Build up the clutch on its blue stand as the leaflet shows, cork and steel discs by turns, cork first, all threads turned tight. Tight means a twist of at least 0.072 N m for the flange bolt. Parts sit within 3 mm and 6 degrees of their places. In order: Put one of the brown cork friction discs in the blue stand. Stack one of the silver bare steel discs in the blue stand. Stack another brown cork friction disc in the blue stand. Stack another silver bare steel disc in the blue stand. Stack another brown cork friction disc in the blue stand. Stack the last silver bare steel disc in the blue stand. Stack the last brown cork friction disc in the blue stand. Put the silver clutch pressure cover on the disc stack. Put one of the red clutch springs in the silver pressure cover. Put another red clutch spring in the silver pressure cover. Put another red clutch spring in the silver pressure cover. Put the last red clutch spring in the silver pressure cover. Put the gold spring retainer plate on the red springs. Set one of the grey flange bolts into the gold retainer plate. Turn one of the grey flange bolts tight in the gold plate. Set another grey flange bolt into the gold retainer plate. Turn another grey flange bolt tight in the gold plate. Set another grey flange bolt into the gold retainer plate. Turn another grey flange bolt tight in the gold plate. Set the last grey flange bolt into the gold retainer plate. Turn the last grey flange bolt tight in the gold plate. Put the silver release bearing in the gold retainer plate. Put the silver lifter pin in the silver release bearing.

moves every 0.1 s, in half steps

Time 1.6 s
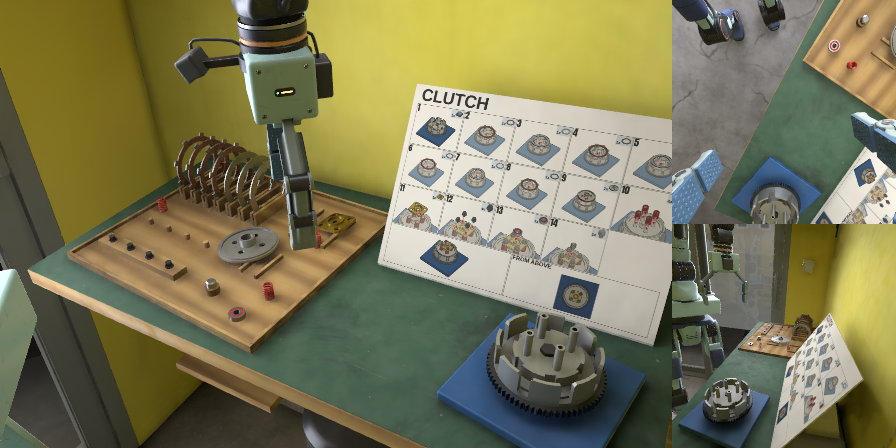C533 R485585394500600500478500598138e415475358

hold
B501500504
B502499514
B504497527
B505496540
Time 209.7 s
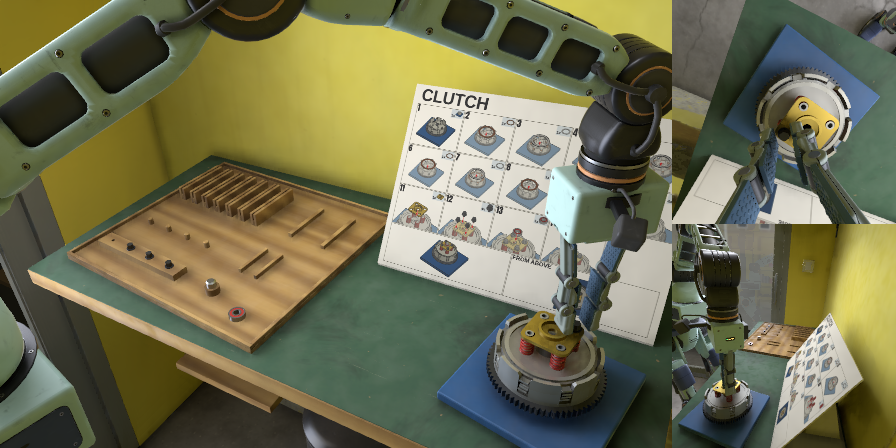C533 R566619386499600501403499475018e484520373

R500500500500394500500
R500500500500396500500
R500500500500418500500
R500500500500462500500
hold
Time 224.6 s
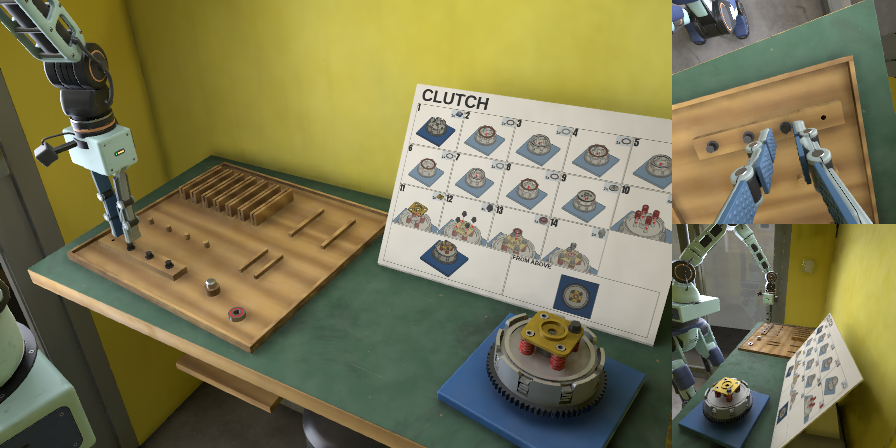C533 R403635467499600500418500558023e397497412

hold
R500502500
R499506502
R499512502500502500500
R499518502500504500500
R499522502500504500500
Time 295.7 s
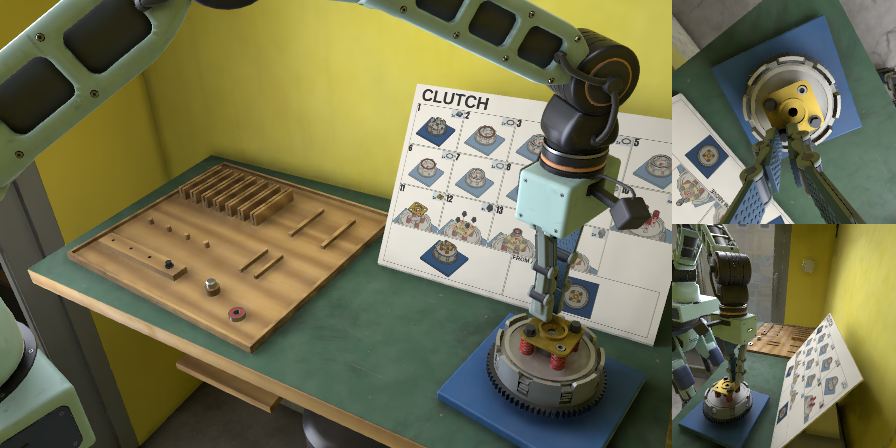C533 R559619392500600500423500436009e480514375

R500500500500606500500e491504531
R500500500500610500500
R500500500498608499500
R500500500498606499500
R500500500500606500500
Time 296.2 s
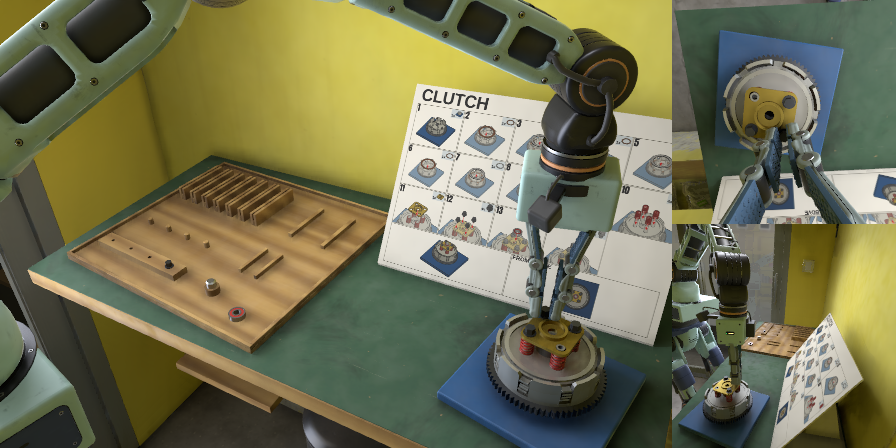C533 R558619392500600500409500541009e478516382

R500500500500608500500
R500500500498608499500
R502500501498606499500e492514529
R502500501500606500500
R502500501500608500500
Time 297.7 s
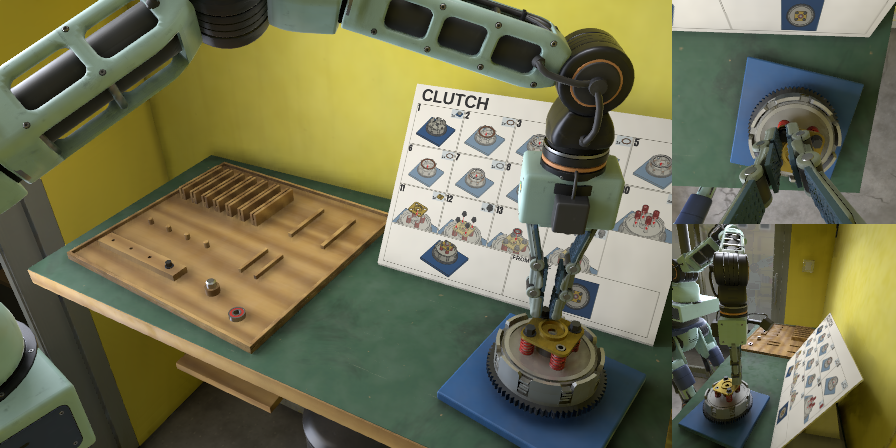C533 R559619392499600500594501467009e475527399

R501498498499606498500
R499498498498606499500
R499498498500582500500
R499498498500540500500
hold
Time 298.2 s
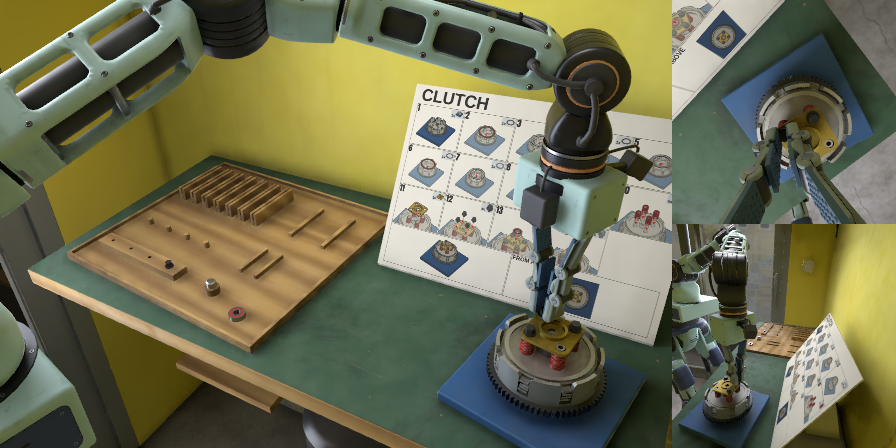C533 R559619392500600501552501415009e474530403

hold
R498498499498498499510
R498498499498498499509
hold
hold
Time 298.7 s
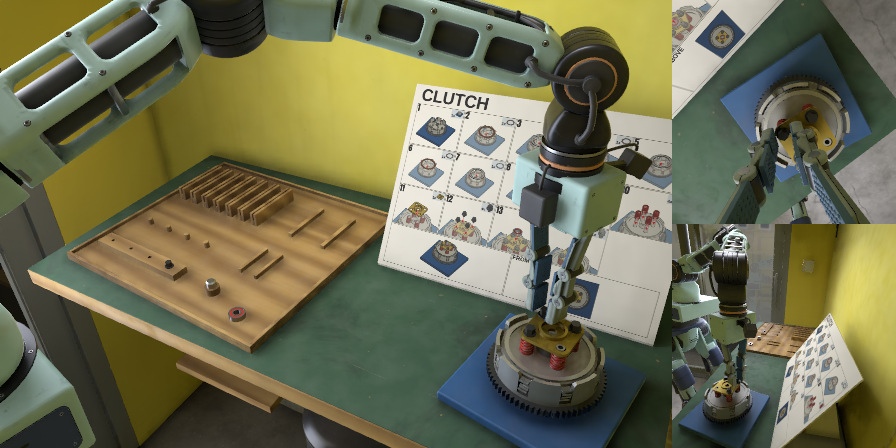C533 R558619392500600500552500415018e473530403

R500502500499492502500
R500500500499456502500
R500500500502416501500e502492492
R500500500502396501500
R500500500500394500500
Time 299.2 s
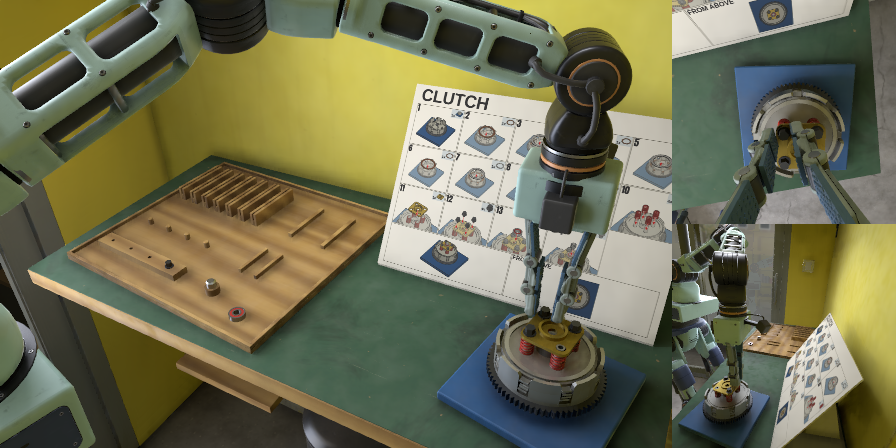C533 R558619392500600500593500463018e474528401

R502500501500394500500
R500500500500394500500
R500500500500396500500
R498500499500396500500
R500500500500394500500e503486484
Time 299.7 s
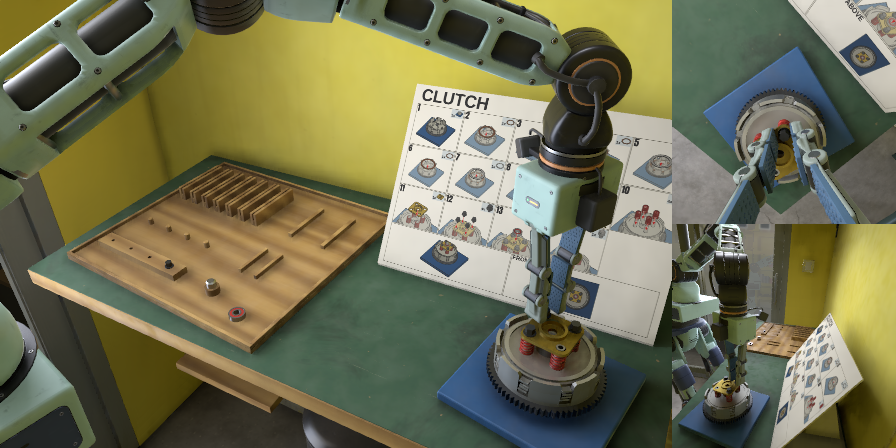C533 R558619392500600500581500558018e475523396

R501500498499394502500
R500500500499396502500
R502500501500394500500
R500500500500392500500
R500500500500394500500e505490483
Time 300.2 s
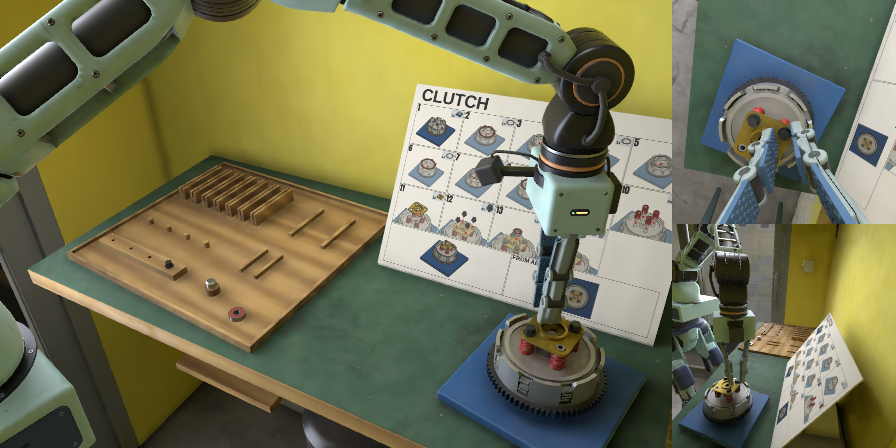C533 R559619392500600500494500600018e476519390

R500500500500394500500
R500500500499394502500
R500500500499394502500
R500500500502394501500
R500500500502394501500
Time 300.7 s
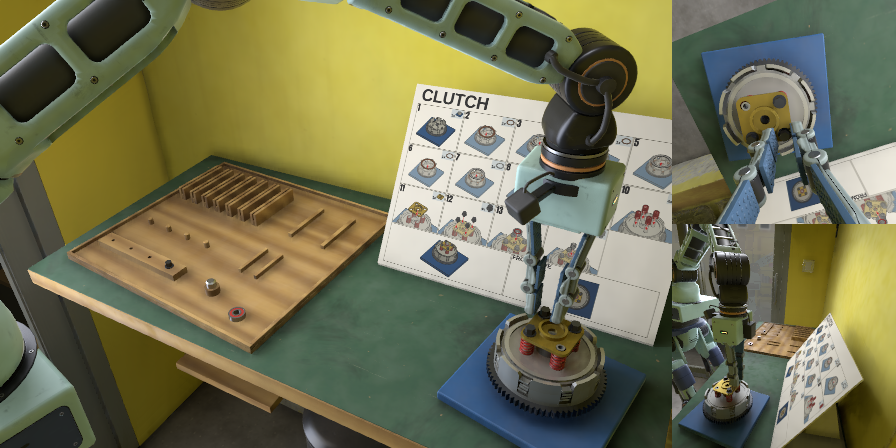C533 R558619392500600500413500549018e477516384

R500500500500394500500e505494483
R500500500500394500500
R500500500500394500500
R500500500500392500500
R500500500500394500500
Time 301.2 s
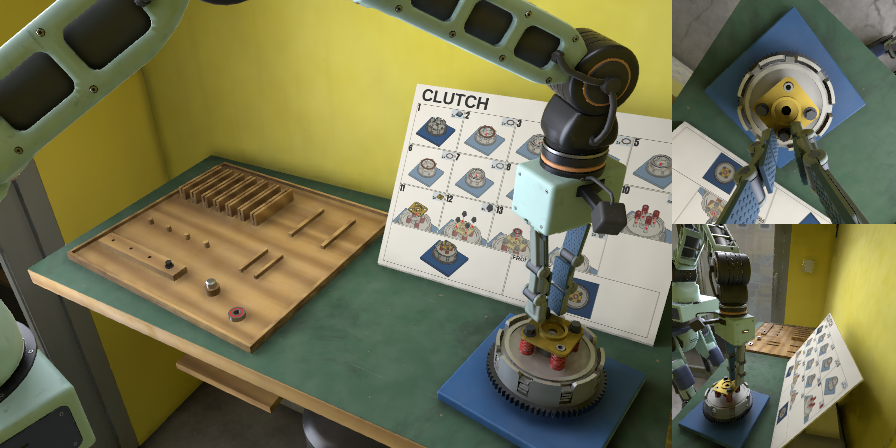C533 R558619392500600500412500452018e479515378

R500500500500396500500
R500500500500402500500
R500500500500438500500
hold
hold
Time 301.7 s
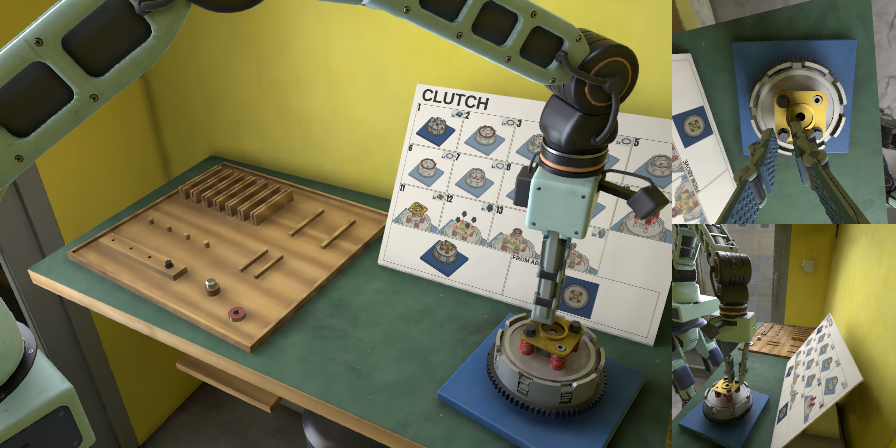C533 R558619392500600500453500412018e480514373

hold
R500500500500500500488
hold
hold
hold
hold
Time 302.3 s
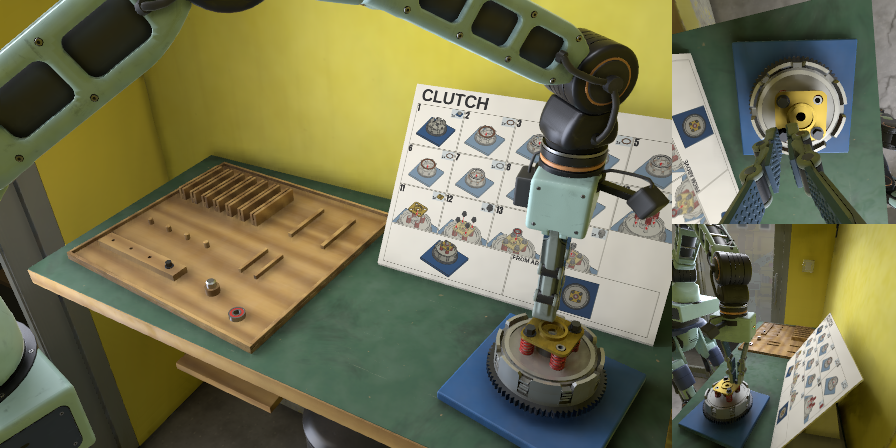C533 R558619392500600500453500412009e480514373

hold
R500500500500524500500
R500500500500568500504
R500500500500598500500e494504529
R500500500500606500500
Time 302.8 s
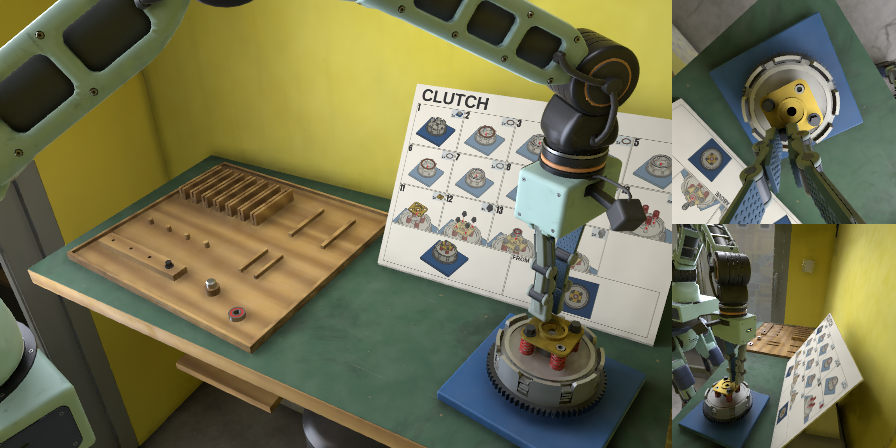C533 R558619392500600500414500449009e479514376

R500500500500606500500
R500500500498606499500
R500500500498608499500
R500500500500606500500
R500500500500606500500
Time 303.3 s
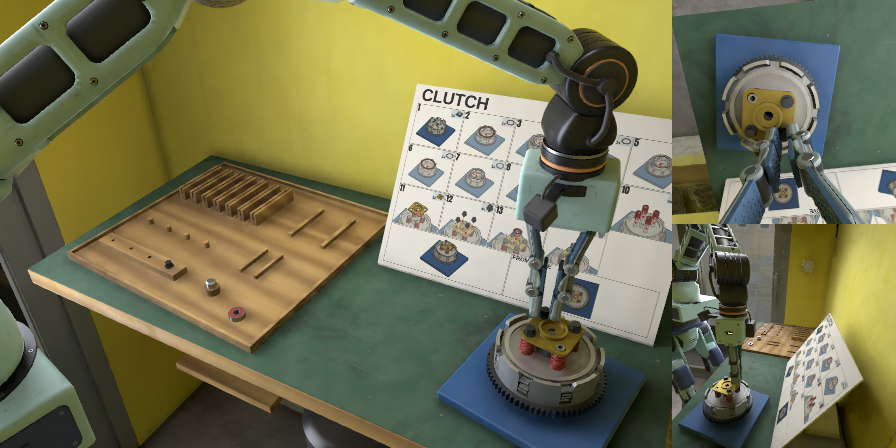C533 R558619392500600500411499546009e478516383

R500500500500608500500e494512529
R500500500498606499500
R500500500498604499500
R500500500500606500500
R501500498500606500500
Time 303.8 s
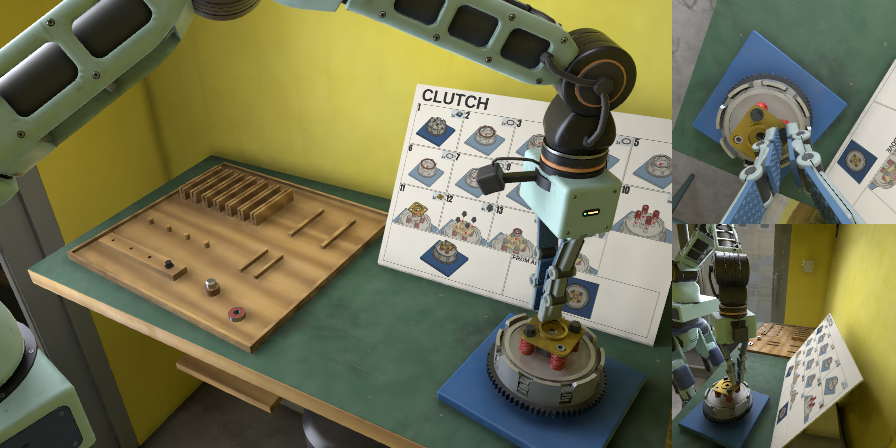C533 R558619392499600500492499600009e476519389

R500500500498608499500
R501498498498608499500e494516527
R501498498499608498500
R501498498499606498500
R501498498500606500500
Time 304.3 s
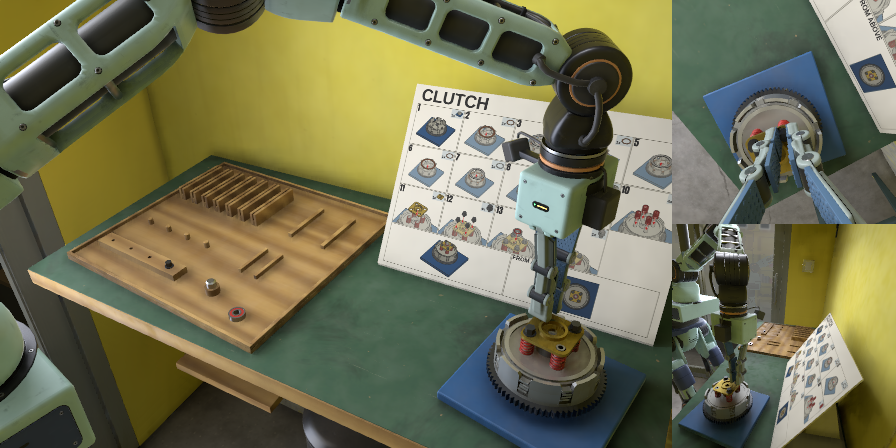C533 R558619392500600500581500559009e475523396

R501498498500606500500
R501498498498606499500
R501498498498608499500e496520522
R501498498498608499500
R501498498498606499500
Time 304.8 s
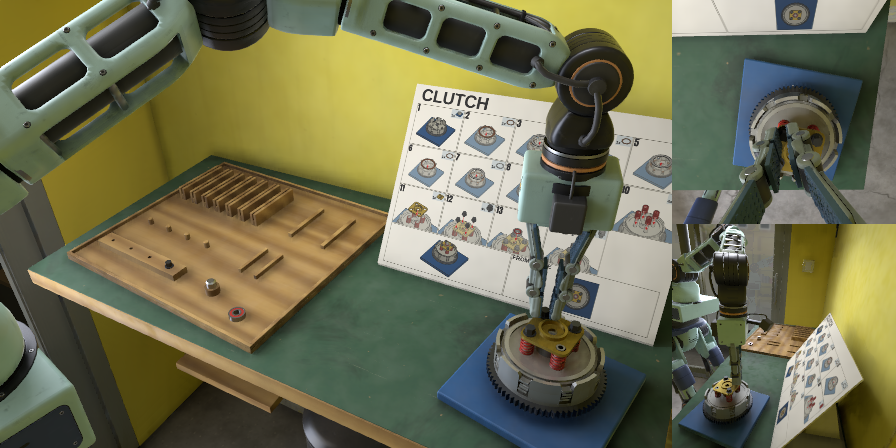C533 R559619392499600500593501462009e474527400

R501498498498608499500
R501498498499606498500e494518519
R498498499499584498500
R500498500498540499500
hold
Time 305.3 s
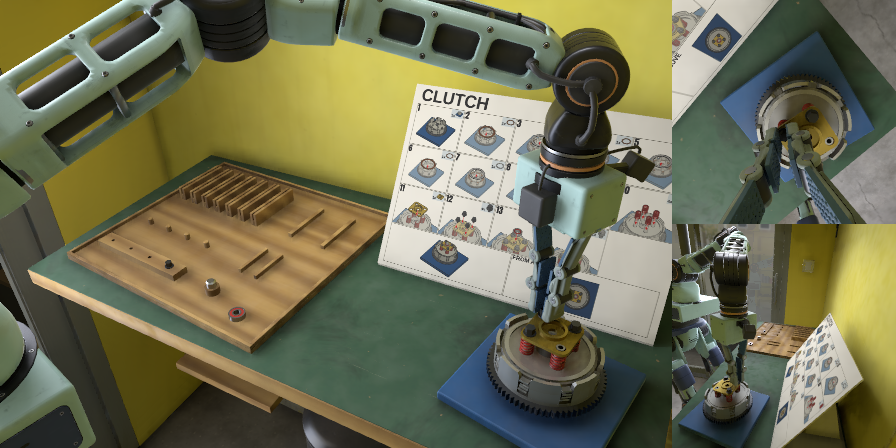C533 R559619392500600500548500412009e473531404

hold
R499498498500498500510
R498498499500500500509
R500498500500500500500
hold
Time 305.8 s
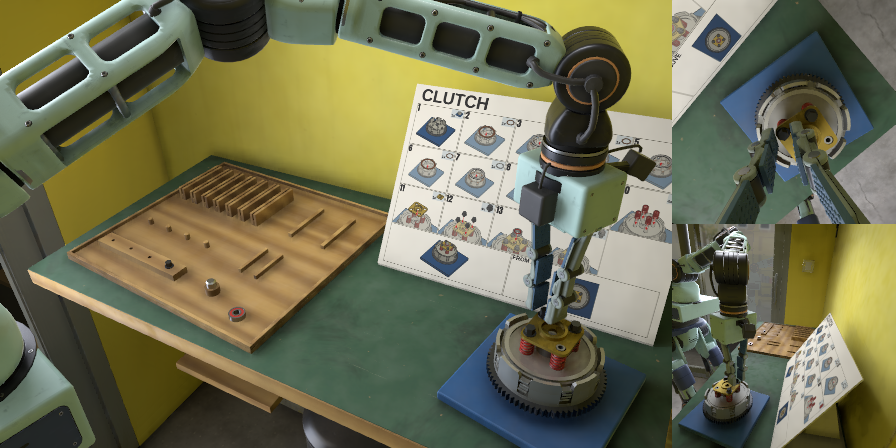C533 R559619392500600500548500412018e474531403

R500502500500492500500
R498500499500456500500
R498500499500416500500
R500500500500398500500
R500500500500392500500e506488487
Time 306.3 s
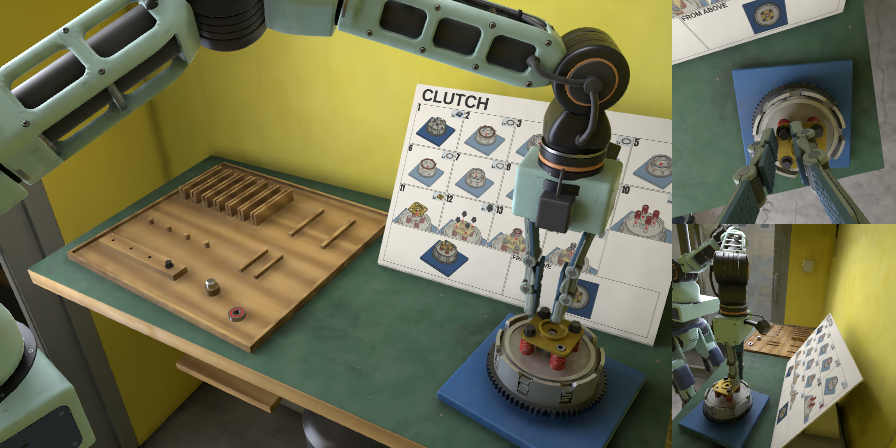C533 R558619392500600500591500458018e474528401

R502500501500394500500
R500500500499394502500
R500500500499396502500
R500500500500394500500
R500500500502392501500e503486484
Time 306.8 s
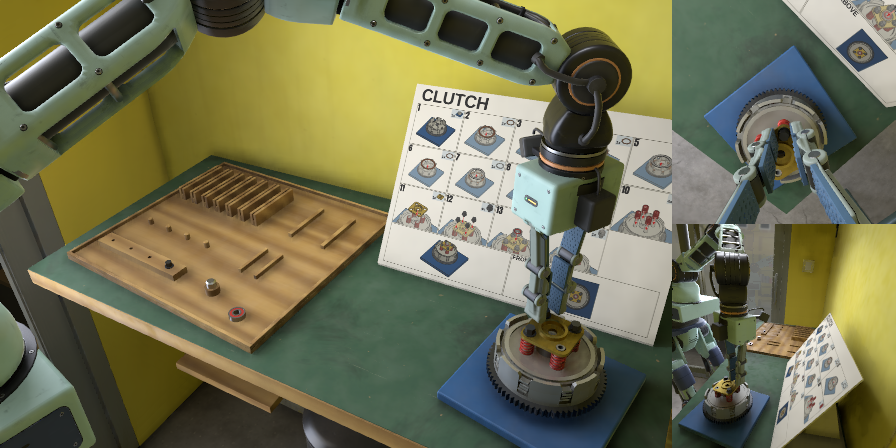C533 R558619392500600500584500555018e474523397

R501500498500394500500
R500500500499396502500
R499500502499394502500
R500500500500394500500
R500500500500394500500
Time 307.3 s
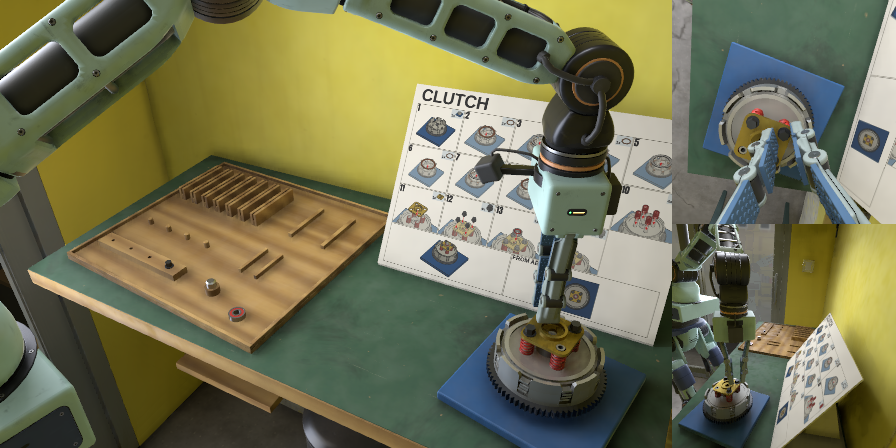C533 R558619392500600500500500600018e476520391

R501500498500394500500
R500500500500394500500e506490481
R500500500499394502500
R500500500499394502500
R500500500500394500500
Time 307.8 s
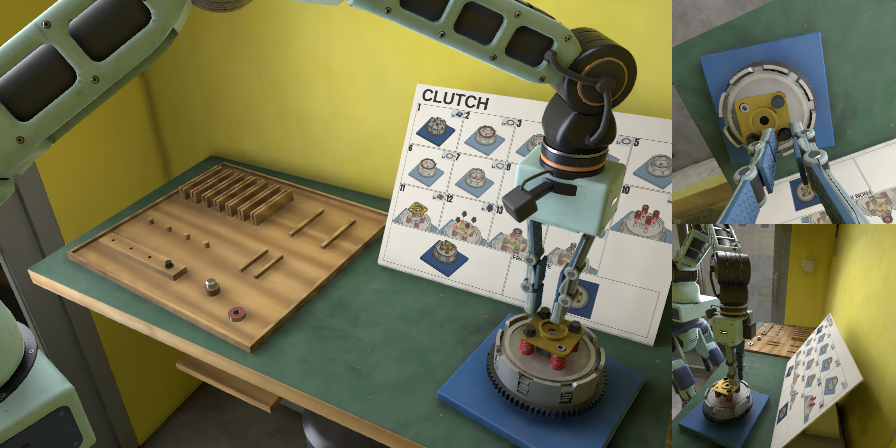C533 R559619392500600500415500553018e477517385

R500500500502394501500
R500500500499392502500
R500500500500394500500e505496483
R499500502500396500500
R500500500500396500500
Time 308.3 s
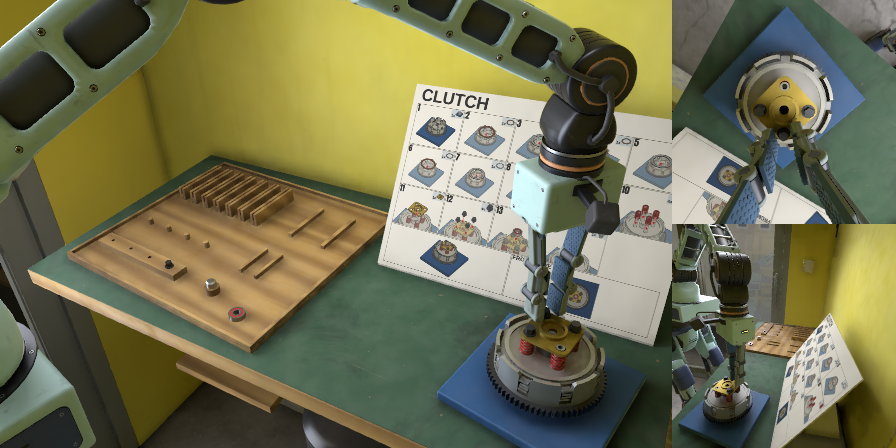C533 R558619392500600500410500456018e479515379

R502500499500394500500
R501500498500402500500
R500500500500438500500
hold
hold
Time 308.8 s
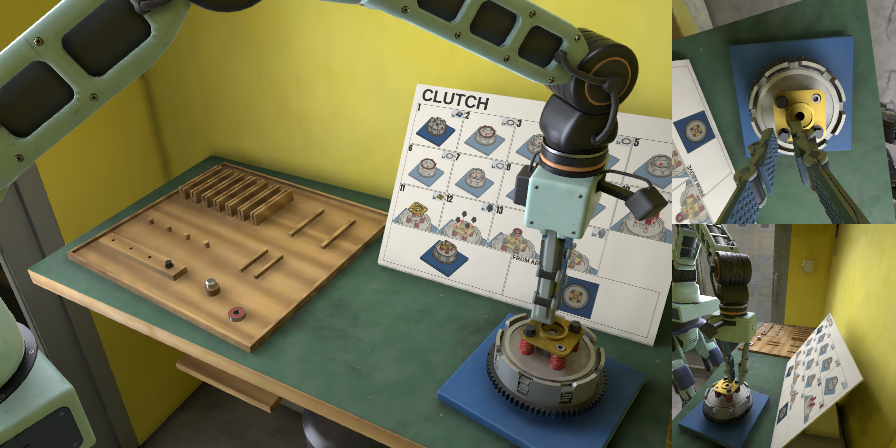C533 R559619392500600500448500415018e480514374

hold
R500500500500500500488
hold
hold
hold
hold
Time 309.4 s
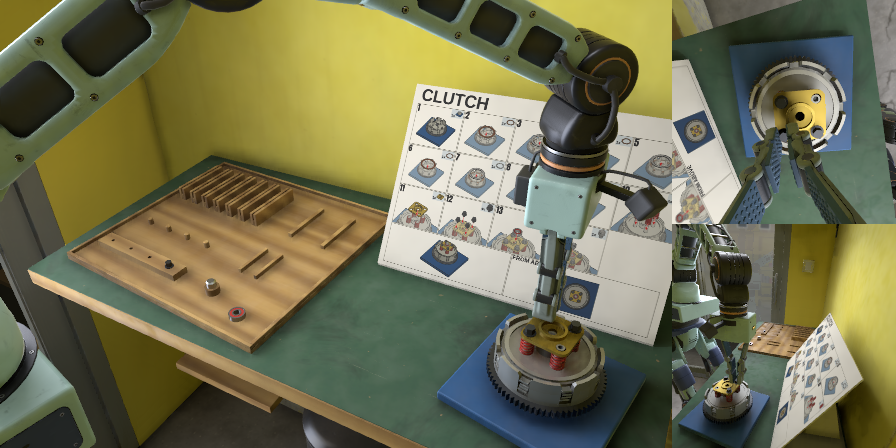C533 R559619392500600500448500415009e480514374

hold
R500500500500524500500
R498500499500568500500
R500500500500600500500
R500500500500608500500
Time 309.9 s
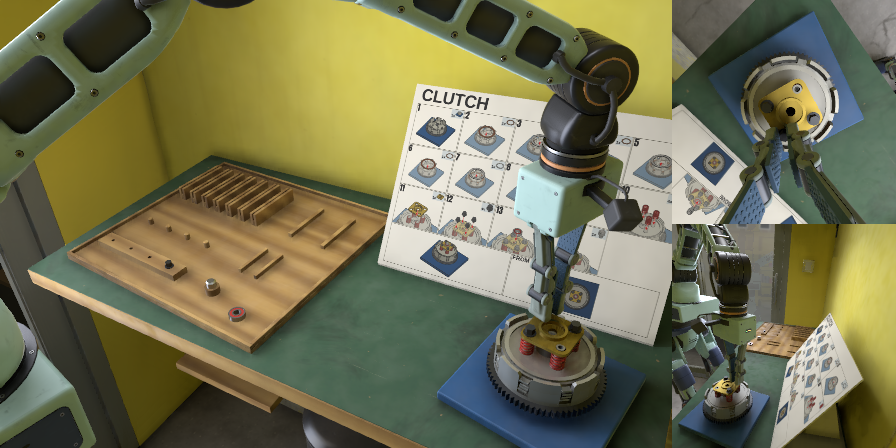C533 R559619392500600500411500454009e479515376

R500500500500610500500e493506531
R500500500500610500500
R500500500500610500500
R500500500500608500500
R500500500498608499500
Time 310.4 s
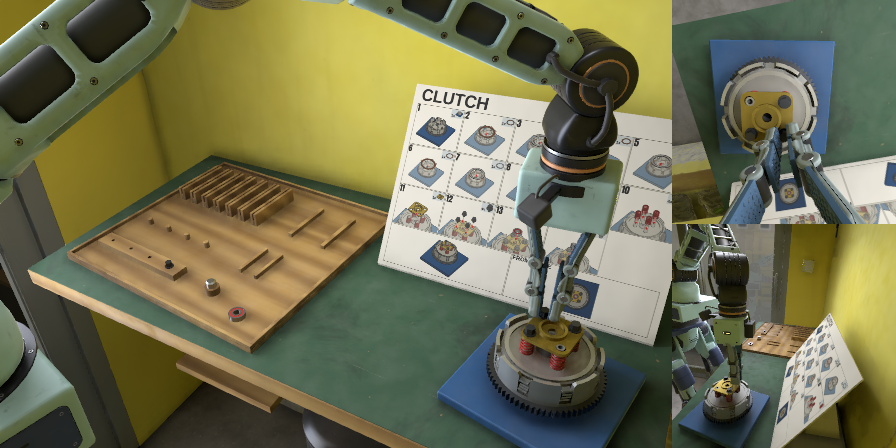C533 R558619392500600501415499553009e478516383

R502500501498610499500
R502500501500606500500
R502500501500606500500e494514529
R502500501498610499500
R502500501498612499500
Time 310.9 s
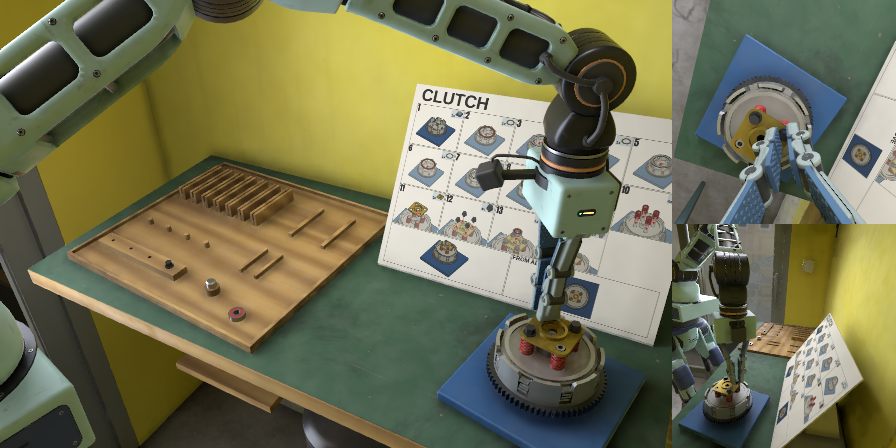C533 R558619392499600500502500600009e476520391

R502500499499610498500
R502500499499608498500
R502500499498608499500
R502498499500608500500
R501498498501608498500e493516523
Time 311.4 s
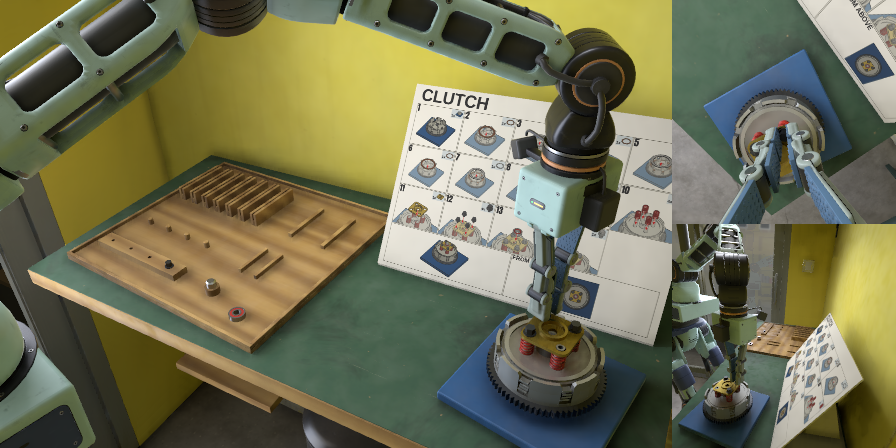C533 R558619392499600501587500549009e475523396

R501498498499608498500
R501498498498610499500
R501498498498610499500
R501498498498600499500
R499498498498580499500
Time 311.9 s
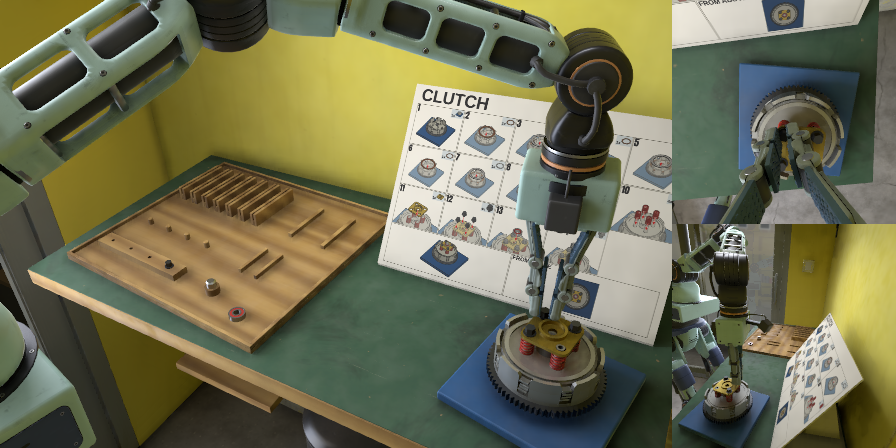C533 R559619392499600500590501456009e474528400

R499498498500566500500
R499498498500562500500e497512512
R499498498498560499500
R499498498498560499500
R499498498500546500500
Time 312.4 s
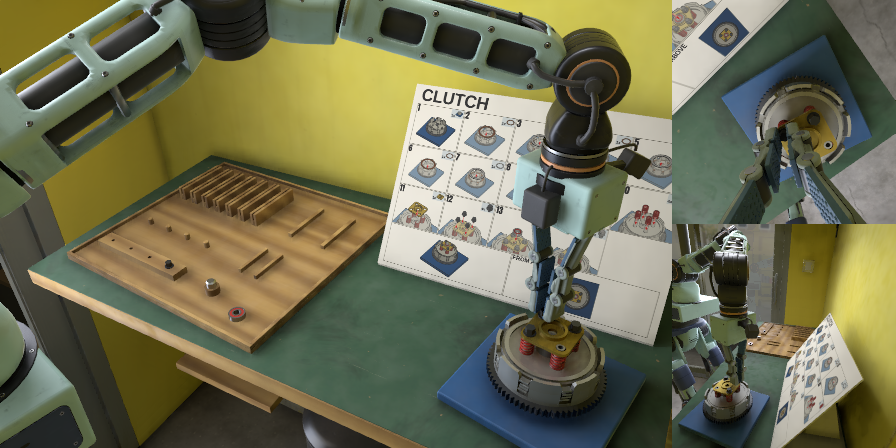C533 R559619392500600500552500414009e474530403

R498498499500524500500
R498498499500508500504
hold
hold
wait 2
R500498500500500500510
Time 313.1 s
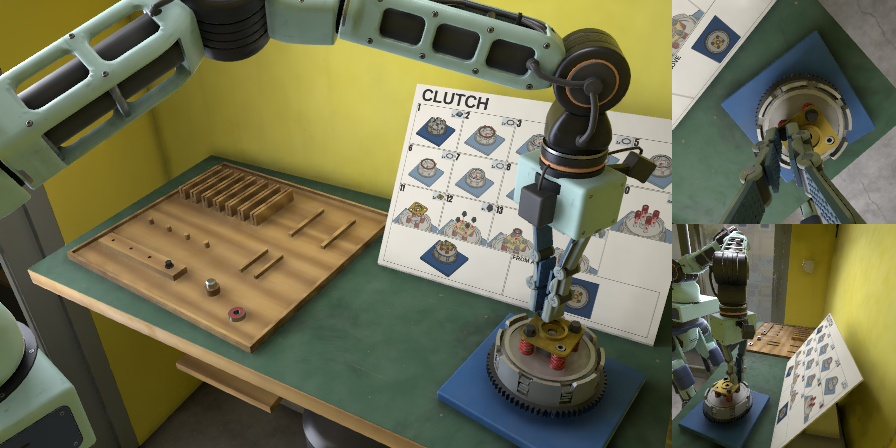C533 R559619392500600500546500411009e473531403

R500498500500500500508
R500500500
hold
hold
hold
R500492500
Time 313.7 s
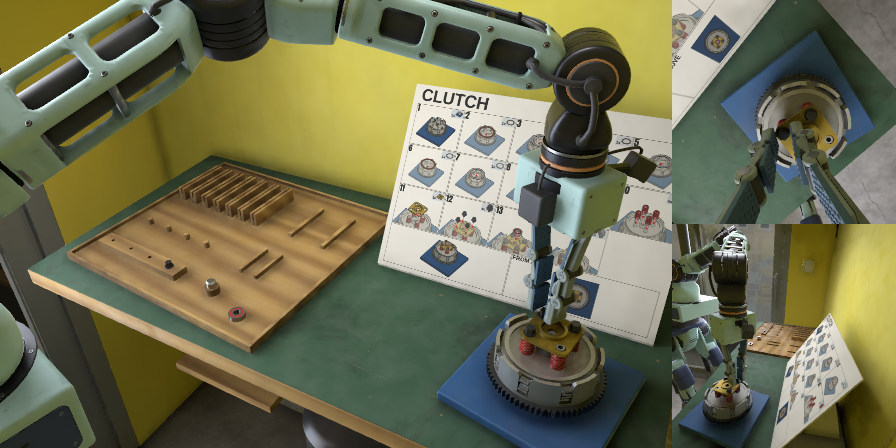C533 R558619392500600500546500411017e473531403

R498484501500498500506
R491478504500492500500
R481476509500486500500
R466480515500474500500
R454488522499462502500
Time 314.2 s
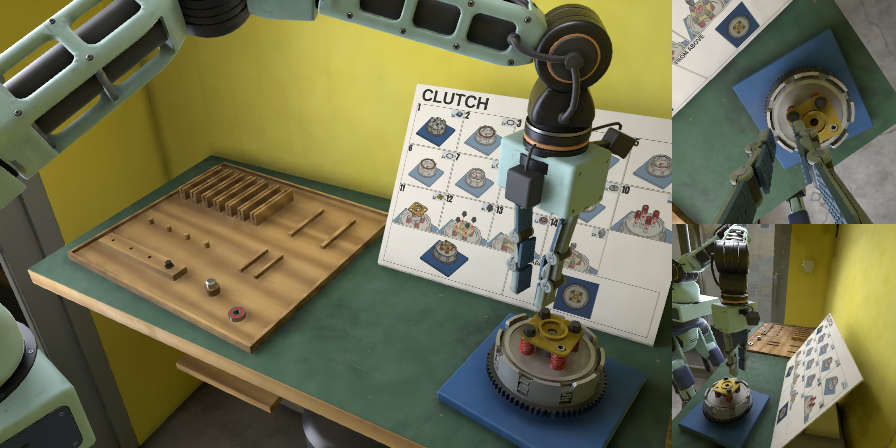C533 R553614394500600501559500419023e469525405

R442498527498454501500e452470528
R435504529498450501500e445468530
R435506531500450500500e448464522
R435506531500448500500e449462517
R433508530499448502500e449464512
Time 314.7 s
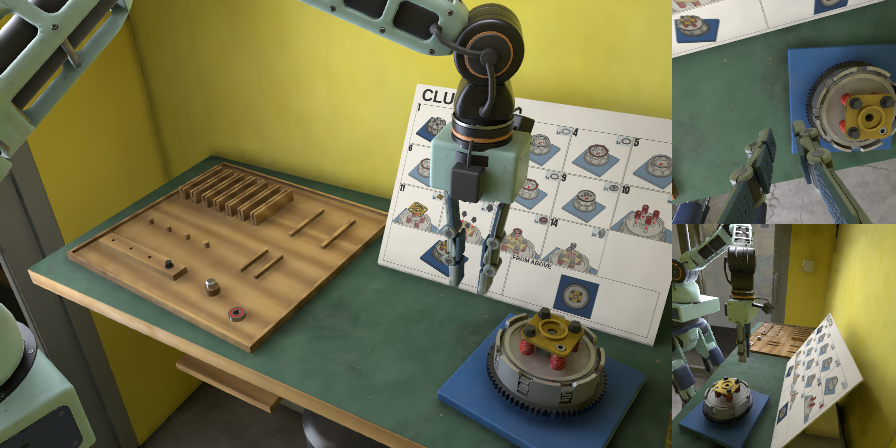C533 R535615402501600500590500456023e455515411

R433508530499448502500e452466507
R435508529499448502500e453468503
R435506531499448502500
R435506531499448502500
R435506531500448500500
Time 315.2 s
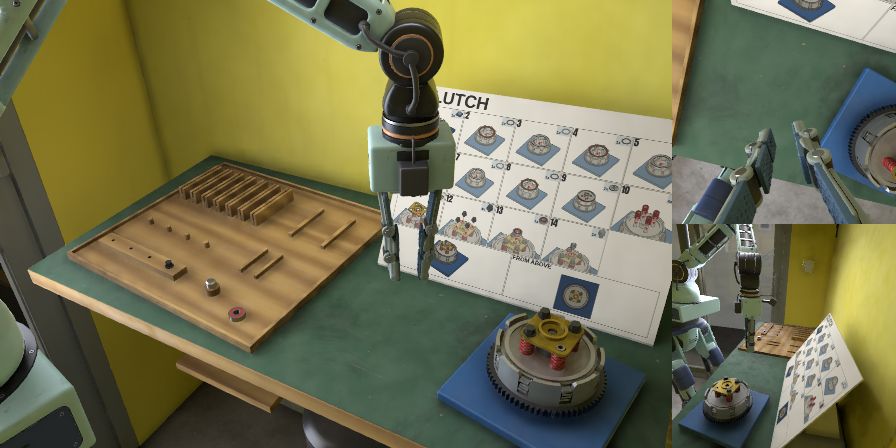C533 R517617410500600500600500504023e441505412

R435508529500448500500
R433508530499448502500
R435508531499448502500
R437506530499450502500
R435508531499448502500
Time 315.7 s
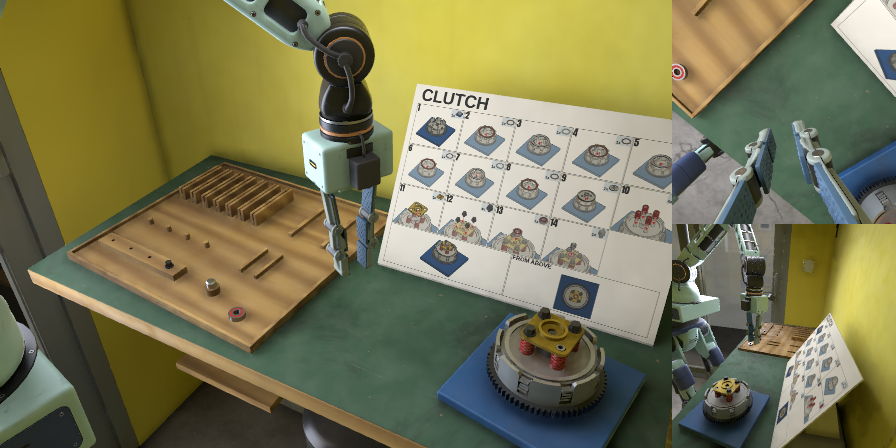C533 R499619419500600500586500552023e430497408

R433508530500448500500
R433508530500448500500e464480489
R435506531499448502500
R437506532499450502500
R435508531499450502500
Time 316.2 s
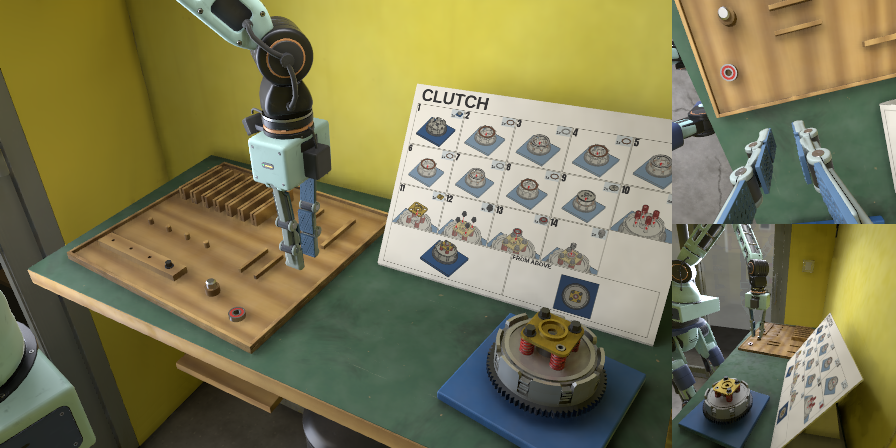C533 R481621427500600500550500586023e421492405

R433508530500448500500
R433508529500448500500
R435506531501448502500
R435508531501448502500
R435508531500450500500
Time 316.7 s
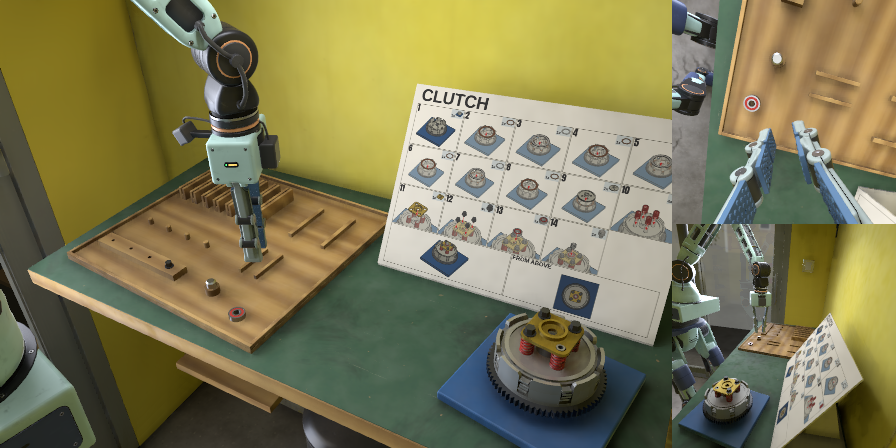C533 R463623435500600500503500600023e415488401

R431508530500448500500
R435506531499448502500
R437508530499448502500
R435508531499448502500
R433508530500448500500
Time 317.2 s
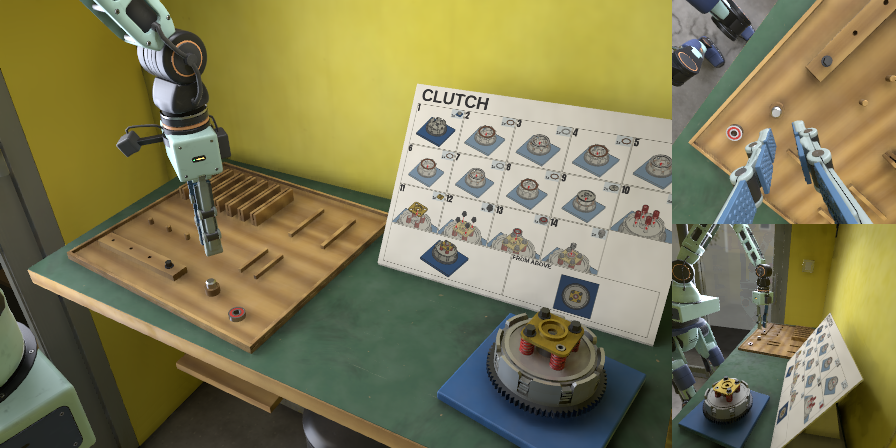C533 R446625443500600499459501591023e410487401

R435506531502450501500e478502504
R435508529501450502500
R437514530499454502500
R442522527500460500500
R452528521500472500500
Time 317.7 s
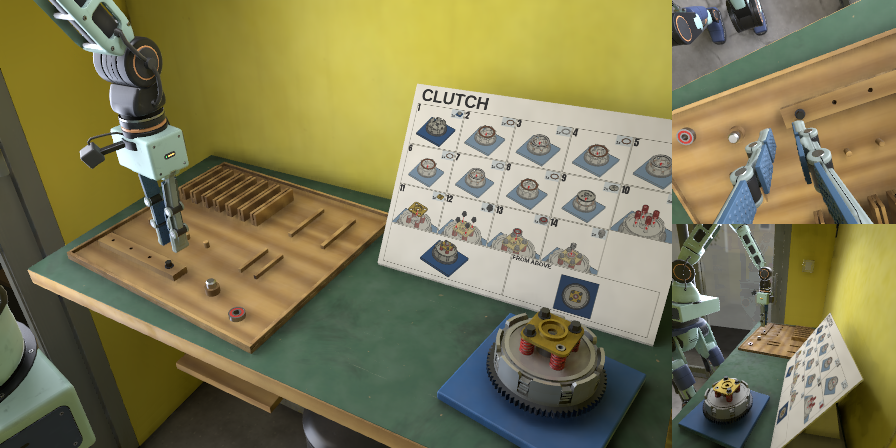C533 R427630451500600499421501562023e405489403

R466530515501484502500
R478528510501492502500
R490520507
R495510503
R500502500500500500500
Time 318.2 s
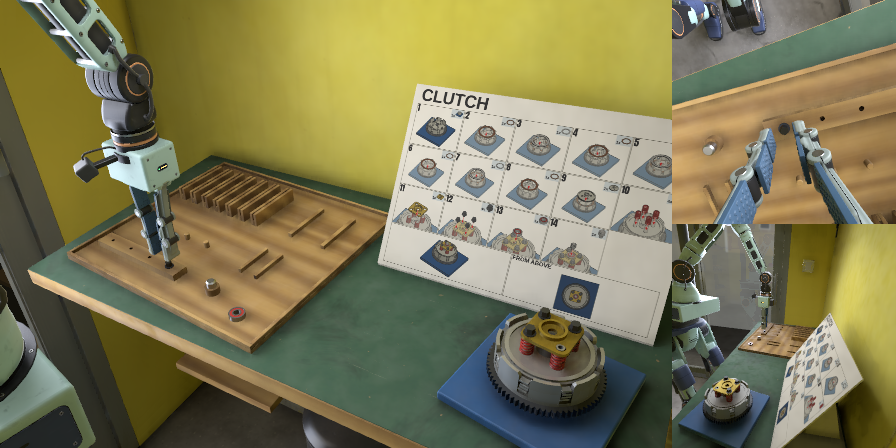C533 R423635453499600499418500558023e404493408

hold
hold
R500504500
R500510500
R501516502
R501518502
